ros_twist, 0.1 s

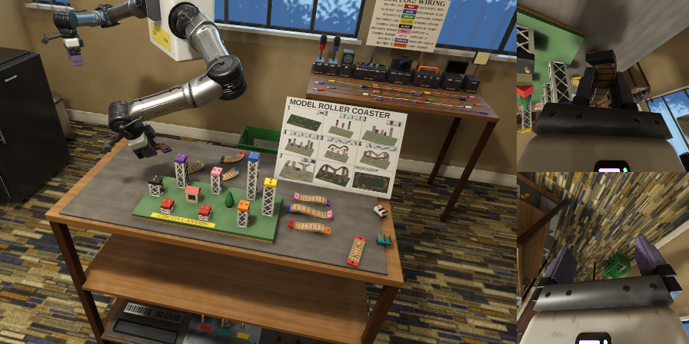R 385 -339 207, 0 0 -100, 0 -100 0, 94. L 324 455 143, -45 -20 -87, -27 -90 35, 31. Base. Camera 604 1459 782, -48 -66 -58, -83 55 6

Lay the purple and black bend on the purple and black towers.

right_twist: {linear: {x: 0.000, y: 0.000, z: 0.000}, angular: {x: 0.00, y: 0.00, z: 0.00}}
right_gripper: {position: 0.094}
left_twist: {linear: {x: -0.019, y: 0.181, z: 0.029}, angular: {x: 0.60, y: 0.59, z: 1.22}}
left_gripper: {position: 0.000}
cmd_vel: {linear: {x: 0.000, y: 0.000}, angular: {z: 0.00}}
